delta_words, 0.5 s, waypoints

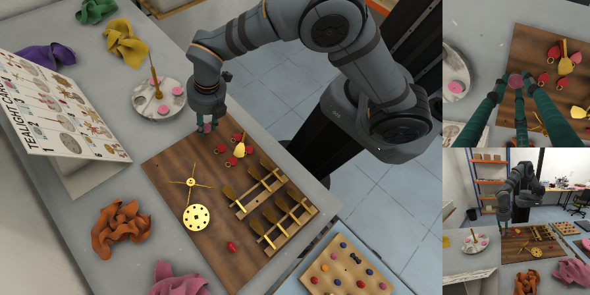R -1 645 401, 0 100 0, 100 0 8, 36. Base. Camera 700, 7 89 45, 100 -8 0

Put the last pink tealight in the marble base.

R left 65 up 30 near 15 cw 52 close 9 B500500500
